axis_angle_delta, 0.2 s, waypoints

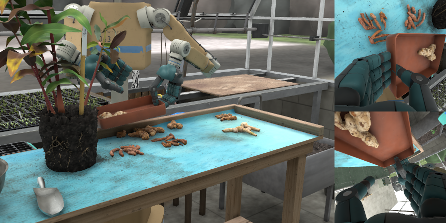R 498 138 266, -24 83 -50, -93 -6 35, 91, tips 0 -60 180, 43 57 184, 14 57 184, -14 57 184, -43 57 184. L 398 300 160, 22 -31 -93, 44 -82 38, 2, tips 0 19 181, 43 -9 183, 14 -9 183, -14 -9 183, -43 -9 183. Camera 2166 571 563, -96 -13 -24, -14 99 2

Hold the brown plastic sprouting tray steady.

right position: 0.0 0.0 -0.1; rotation: 0.84 0.19 0.51 0.2; gripper: 9.2; thumb: 0.0 -0.1 0.0; index: 0.0 0.0 0.0; middle: 0.0 0.0 0.0; ring: 0.0 0.0 0.0; little: 0.0 0.0 0.0
left position: 0.0 -0.1 0.1; rotation: -0.87 -0.50 -0.04 0.9; gripper: 0.0; thumb: 0.0 -2.2 -1.0; index: 0.0 0.6 -0.2; middle: 0.0 0.6 -0.2; ring: 0.0 0.5 -0.2; little: 0.0 0.5 -0.2
